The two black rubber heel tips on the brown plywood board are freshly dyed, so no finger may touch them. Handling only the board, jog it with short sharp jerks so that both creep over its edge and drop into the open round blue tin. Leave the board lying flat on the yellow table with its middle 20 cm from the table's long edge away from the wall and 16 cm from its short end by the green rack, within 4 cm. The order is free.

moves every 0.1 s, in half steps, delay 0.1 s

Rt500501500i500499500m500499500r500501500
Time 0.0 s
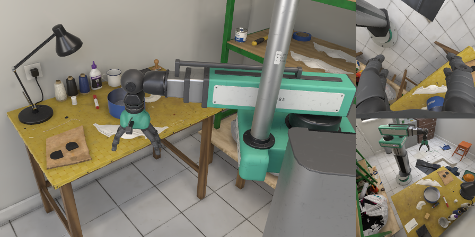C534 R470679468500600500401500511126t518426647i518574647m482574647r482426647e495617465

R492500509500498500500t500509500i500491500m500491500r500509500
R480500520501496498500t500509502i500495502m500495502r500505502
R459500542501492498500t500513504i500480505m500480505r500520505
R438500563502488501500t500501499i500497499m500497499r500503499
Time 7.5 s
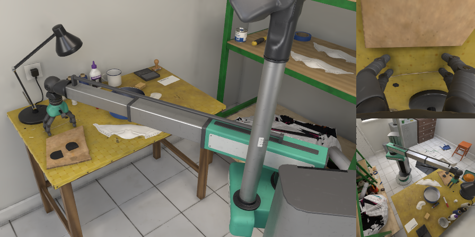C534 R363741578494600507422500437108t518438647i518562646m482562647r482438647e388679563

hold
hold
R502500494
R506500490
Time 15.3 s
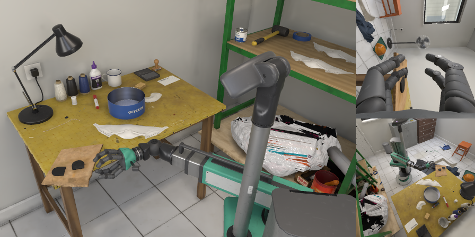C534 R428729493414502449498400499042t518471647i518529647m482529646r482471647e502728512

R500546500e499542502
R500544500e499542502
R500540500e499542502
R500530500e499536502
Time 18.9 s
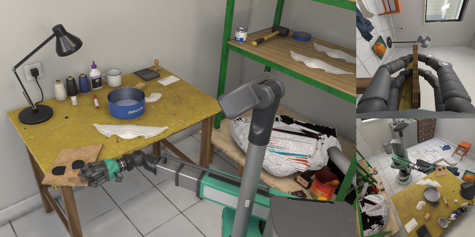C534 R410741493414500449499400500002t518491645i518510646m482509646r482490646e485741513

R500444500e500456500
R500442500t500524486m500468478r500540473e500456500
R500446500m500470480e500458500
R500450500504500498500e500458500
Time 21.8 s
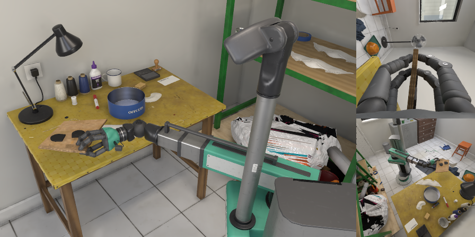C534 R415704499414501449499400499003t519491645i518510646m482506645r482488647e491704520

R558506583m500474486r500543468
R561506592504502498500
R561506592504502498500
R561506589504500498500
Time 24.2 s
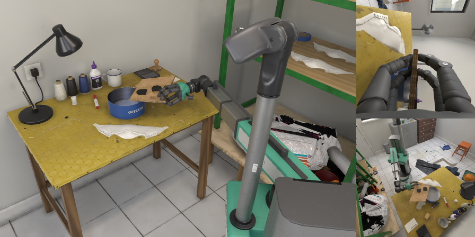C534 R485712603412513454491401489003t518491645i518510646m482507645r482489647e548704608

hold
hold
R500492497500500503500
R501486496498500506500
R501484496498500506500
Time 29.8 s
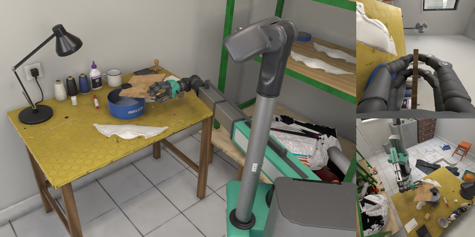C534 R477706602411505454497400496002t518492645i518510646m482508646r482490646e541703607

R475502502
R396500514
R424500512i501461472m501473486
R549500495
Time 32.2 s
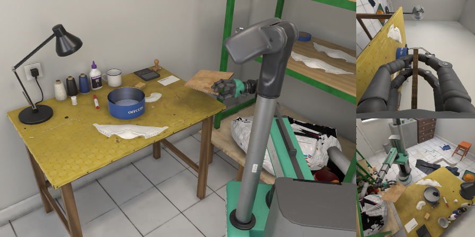C534 R554704612403500477501400496003t518491645i518510646m482508646r482490646e613704601

hold
hold
hold
hold
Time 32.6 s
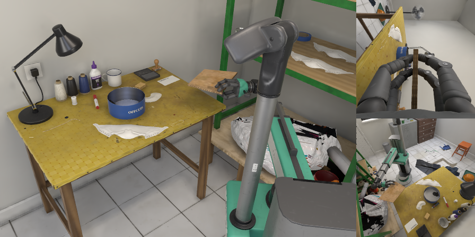C534 R556704612403500477501400496003t518491645i518510646m482508646r482490646e614704601

R497500500
R496500499
hold
hold
hold
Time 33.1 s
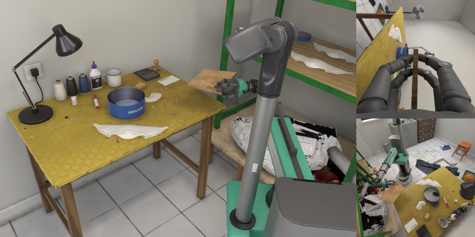C534 R555704612403500477501400496003t518491645i518510646m482508646r482490646e614704601

R500504500
R500512500e500512497
R500524500e500524497
R500536500e500536497
R500548500e500542497
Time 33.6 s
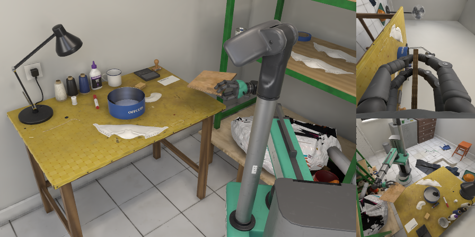C534 R555707612403500477501400496003t518491645i518510646m482508646r482490646e614709601

R500556500e500544497
R500554500e500544497
R500550500e500542497
R500548500e500542497
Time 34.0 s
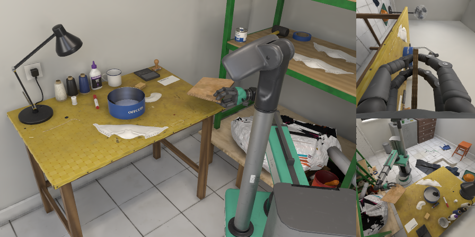C534 R555717612403501477500400495003t518491645i518510646m482508646r482490646e614716602

R500548500e500542497
R500546500e500542497
R500548500e500542497
R501548498e500542497
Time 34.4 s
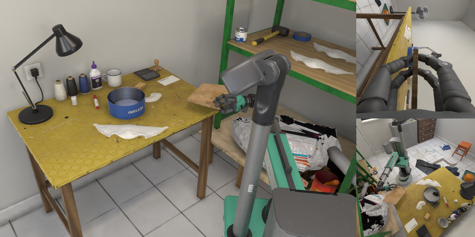C534 R555728612403501477500400495003t518491645i518510646m482508646r482490646e614729602

R501548498e501542496
R500548500e500542497
R500546500e500542497
R500538500e500542497
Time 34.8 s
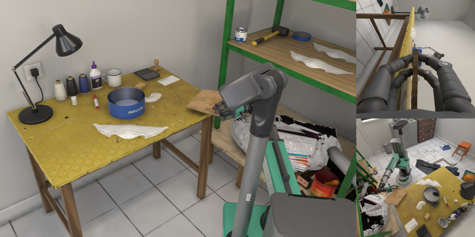C534 R555737612403501477500400495003t518491645i518510646m482508646r482490646e614736601

R498528499e500534497
Re500516497
R500502500
hold
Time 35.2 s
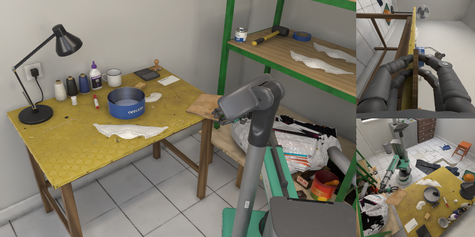C534 R555743612403500477501400496003t518491645i518510646m482508646r482490646e614743601

hold
R500500500500502500500t501519490i500463474m500475487r500540471
Rt500509496i500482491m500488495r500521489
Rt500499500i500500501m500500501r500500501
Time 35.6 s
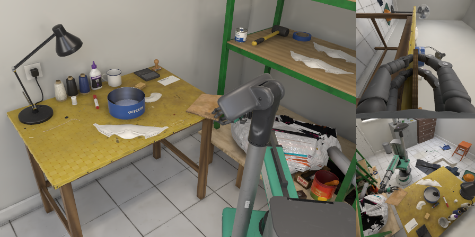C534 R555743612403500477501400496003t518491646i518510646m482509646r482490646e614743601

Rt499498500i500502500m500501500r500499500
Rt500497500i500503500m500503500r500498500
Rt500497500i500503499m500504499r500497499
Rt500490500i500509500m500512499r500491499
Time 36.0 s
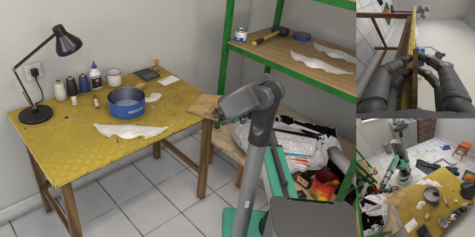C534 R555743612403500477501400496009t518488646i518512646m482511647r482487647e614743601

Rt500482500i500517500m500519500r500482499
Rt500481500i500520500m500521500r500481500
Ri500515500
hold
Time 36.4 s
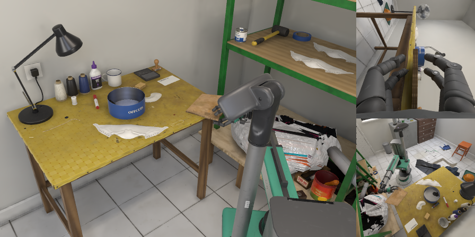C534 R555743612403500477501400495047t518468646i518531646m482531647r482468646e614743601

hold
hold
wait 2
R507500495
R513500490500502500500
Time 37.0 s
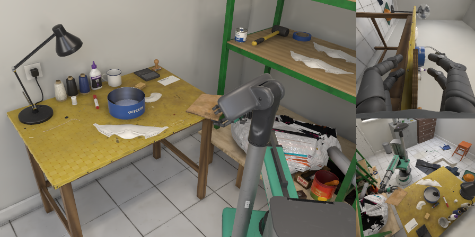C534 R555743612403500477501400495052t518466646i518534646m482535646r482466647e614743601

R528500482500506500500
R542500475500508500500
R549500471500508500500
R550500469500508500500
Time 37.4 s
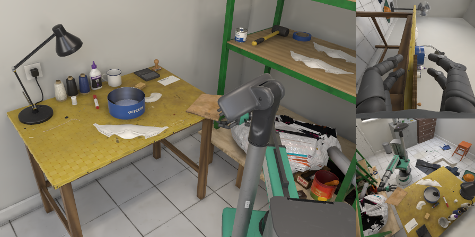C534 R564743607402500483501400495052t518466646i518534646m482535646r482466647e622743593

R540500474500506500500
R526500482500504500500
R512500492
hold
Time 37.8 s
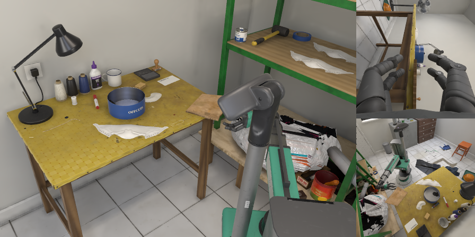C534 R570743603401500486501400495052t518466646i518534646m482535646r482466647e627743587

hold
R500500500
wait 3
R503500500
hold
hold
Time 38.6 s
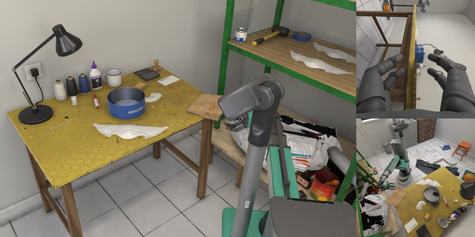C534 R571743603401500486501400495052t518466646i518534646m482535646r482466647e628743587

hold
R500496500
R500490500
R500480500e500482500
R500472500e500472500
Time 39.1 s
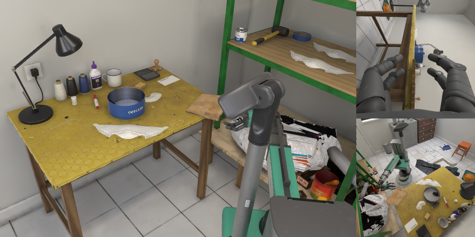C534 R571742603401500486501400495052t518466646i518534646m482535646r482466647e628742587

R500462500e500464500
R500454500e500458500
R500448500e498456499
R500444500e498458499
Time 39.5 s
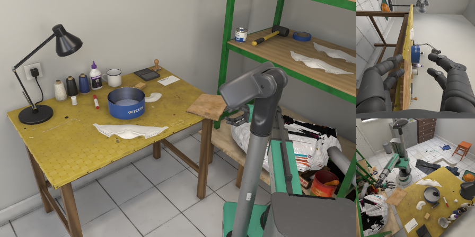C534 R571731603401499486501400495052t518466646i518534646m482535646r482466647e628732587

R500446500e498458499
R500448500e498458499
R500452500e498458499
R500452500e500458500
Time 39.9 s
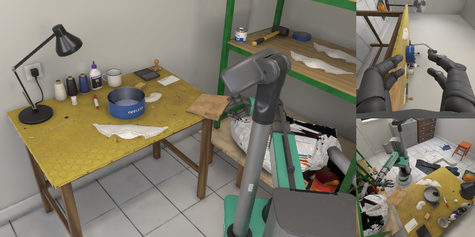C534 R571722603401498486503400496052t518466646i518534646m482535646r482466647e628724587

R500452500e500458500
R500452500e500458500
R500452500e500458500
R500452500e500458500
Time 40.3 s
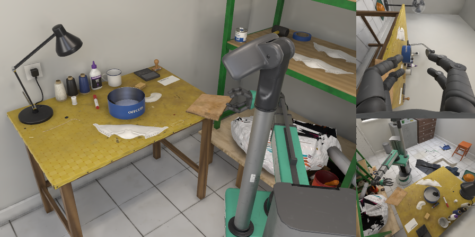C534 R571712603401498486503400496052t518466646i518534646m482535646r482466647e628714587

R500450500e500458500
R500450500e500458500
R500452500e500458500
R500452500e500458500
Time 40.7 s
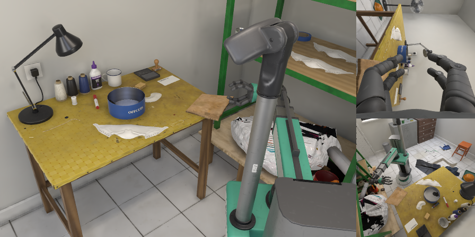C534 R571702603401498486503400496052t518466646i518534646m482535646r482466647e628704587

R500450500e500458500
R500452500e500458500
R500452500e500458500
R500452500e500458500
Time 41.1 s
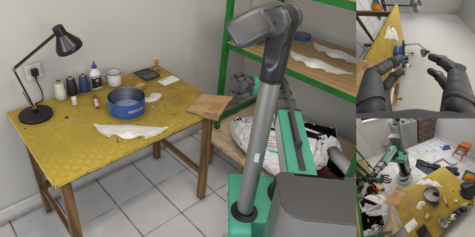C534 R571691603401498486503400496052t518466646i518534646m482535646r482466647e628692587

R500452500e500458500
R500454500e500458500
R500462500e500458500
R500472500e500466500
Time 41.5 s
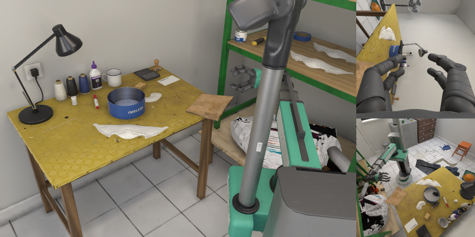C534 R571681603401499486501400495052t518466646i518534646m482535646r482466647e628682587

R500482500e500482500
hold
hold
hold
hold
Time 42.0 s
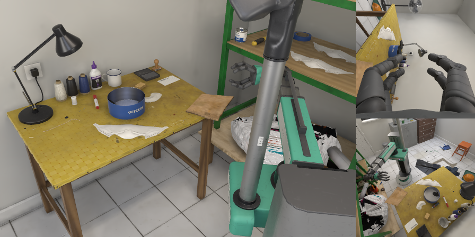C534 R571679603401500486501400495052t518466646i518534646m482535646r482466647e628679587

R502512504507502495500t500496500i500504500m500503500r500496500
R505530507516504487500t500488500i500512500m500512500r500488500
R507554511525508477500t500480500i500520500m500520500r500480500
R508574515536510467500t500479500i500524500m500524500r500476500
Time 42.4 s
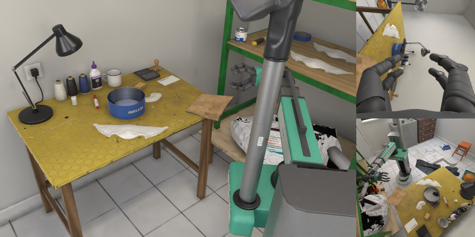C534 R572686604401511490491402484073t518455646i518544647m482544647r482456647e628679586

R509588518542506460500t500483500i500518500m500518500r500482500
R510592519542504454500
R510592519540500453500
R510590519537496450500
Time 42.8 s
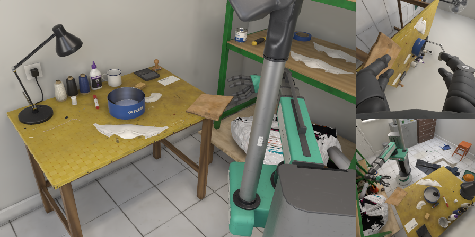C534 R574704608408540500464416459106t518439646i518561647m482561647r482439647e627679584

R510588522534494448500
R509582521533490446500
R509576521527486447500
R509570523521482444500
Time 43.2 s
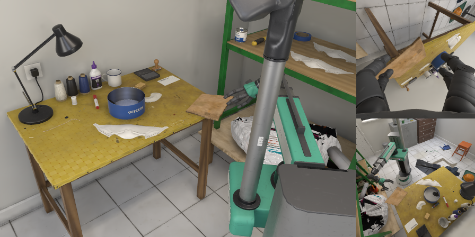C534 R577725614434574510439454435107t518438646i518561647m482562647r482439647e616679583

R509562523515480442500
R509552523511478441500
R509544523504474443500
R508534525497472445500
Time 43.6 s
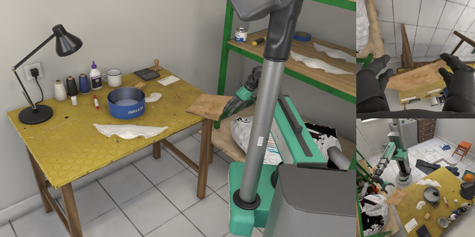C534 R580738619470595508440488421107t518438646i518561647m482562647r482439647e600679589

R508522525492472448500
R509510523488474453500
R506502518487480466500
R504498511490488478500
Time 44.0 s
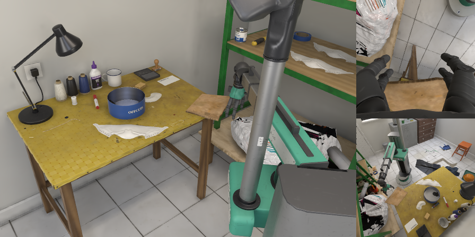C534 R582741624500600499453499412107t518438646i518561647m482562647r482439647e587679598

R503498505493494489500
hold
hold
hold
hold
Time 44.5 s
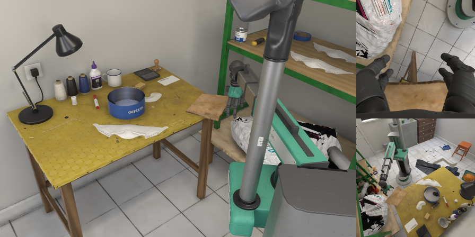C534 R583741624507600495457499410107t518438646i518561647m482562647r482439647e582679603

R493500502503500500500
R488500505
R478500510
R467500517
R458500519500498500500
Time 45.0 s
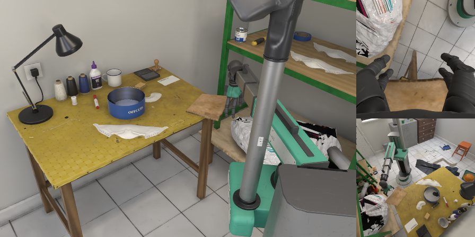C534 R580741626508600497457500410107t518438646i518561647m482562647r482439647e580679603

R454500524
R450500525500498500500
R447500528
R447500528500498500500
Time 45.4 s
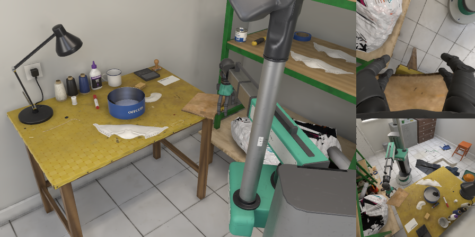C534 R568741631508600497458500409107t518438646i518561647m482562647r482438647e568679610

R445500527
R447500526500498500500
R447500526
R447500526502498501500r500499499
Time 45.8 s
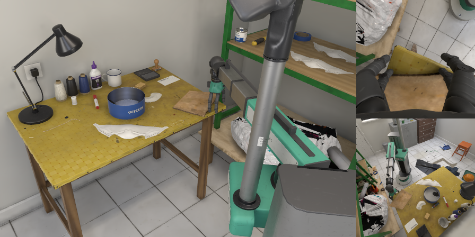C534 R558741637508600497459500409107t518438646i518561647m482562647r482438647e559679615

R445500527502496501500
R448500527
R452500522500498500500
R463500516
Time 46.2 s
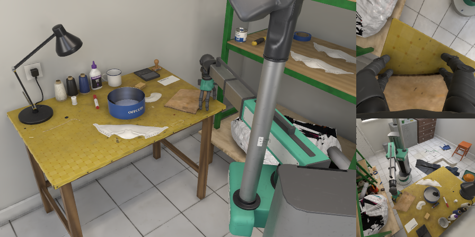C534 R545741643508600497461501408107t518438646i518561647m482562647r482438646e546679622

R478500510r500500501
R490500505
hold
Rm500499499r500501500
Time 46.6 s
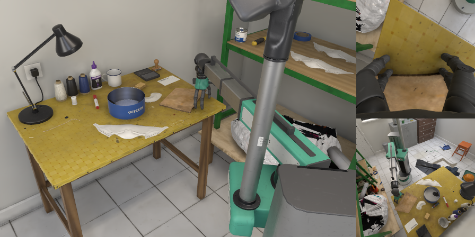C534 R540741645508600497461501408107t518438646i518561647m482562647r482437647e544679623

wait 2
Rm500501500
R503500500500500503500t501492501i500509500m500509501r500492500
R510500498501500508500t501489501i500513500m500513501r500488500
R518502494504500517500i500511500r500489500
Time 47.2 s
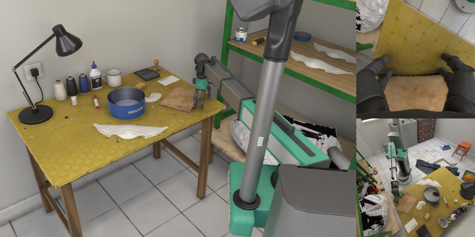C534 R541741645506600497461500408117t518434647i518566647m482567647r482434647e546679623

R528500489512500526500t500495500
R530496486516498534500t500498499
R530488486516500540500
R529482488518500541500
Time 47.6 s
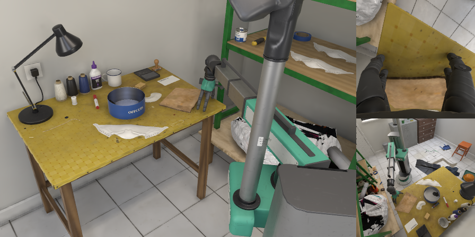C534 R546740643485599506462500407126t519427647i518574647m482574647r482426647e565679614

R529472488518500541500
R529464488516500543500
R529458488516500543500
R522458490517500536500
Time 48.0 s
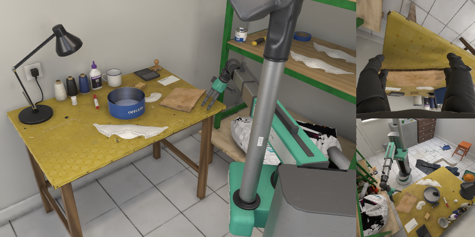C534 R551734641458589517462499408126t519426646i518574647m482574647r482426647e581679606

R516468493512500526500
R510480498505500515500
R503492500
hold
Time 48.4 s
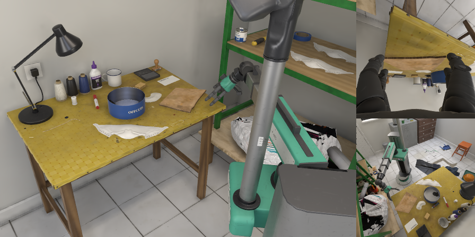C534 R554726640440576524462500408126t519426646i518574647m482574647r482426647e593679600

hold
hold
hold
hold
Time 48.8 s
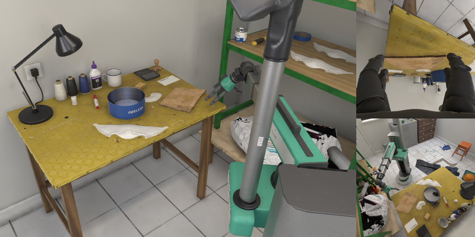C534 R554726640440576524462500408126t519426646i518574647m482574647r482426647e593679600

hold
hold
hold
hold
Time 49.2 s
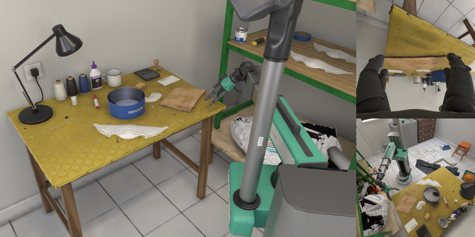C534 R554726640440576524462500408126t519426646i518574647m482574647r482426647e593679600

done
